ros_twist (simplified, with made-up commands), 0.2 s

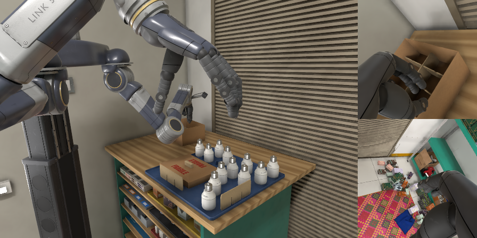R 482 -344 435, 0 0 -100, 100 0 0, 96, tips 15 -12 123, 21 106 124, 4 106 125, -13 107 122, -28 104 102. L 300 610 157, 0 11 -99, 20 -97 -11, 13, tips 15 -33 124, 24 -61 125, 7 -61 125, -10 -40 66, -22 -39 60. Base. Camera 539 -701 510, -22 94 -25, 98 21 -4

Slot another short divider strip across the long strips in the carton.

right_twist: {linear: {x: 0.000, y: -0.002, z: 0.000}, angular: {x: 0.00, y: 0.00, z: 0.00}}
right_gripper: {position: 0.096}
right_thumb: {thumb_x: 0.000, thumb_y: 0.000, thumb_z: 0.000}
right_index: {index_x: 0.000, index_y: 0.000, index_z: 0.000}
right_middle: {middle_x: 0.000, middle_y: 0.000, middle_z: 0.000}
right_ring: {ring_x: 0.000, ring_y: 0.000, ring_z: 0.000}
right_little: {little_x: 0.000, little_y: 0.000, little_z: 0.000}
left_twist: {linear: {x: 0.071, y: -0.156, z: 0.001}, angular: {x: -0.03, y: -0.01, z: -0.70}}
left_gripper: {position: 0.013}
left_thumb: {thumb_x: 0.000, thumb_y: 0.000, thumb_z: 0.000}
left_index: {index_x: 0.000, index_y: 0.000, index_z: 0.000}
left_middle: {middle_x: 0.000, middle_y: 0.000, middle_z: 0.000}
left_ring: {ring_x: 0.000, ring_y: 0.000, ring_z: 0.000}
left_little: {little_x: 0.000, little_y: 0.000, little_z: 0.000}
cmd_vel: {linear: {x: 0.000, y: 0.000}, angular: {z: 0.00}}
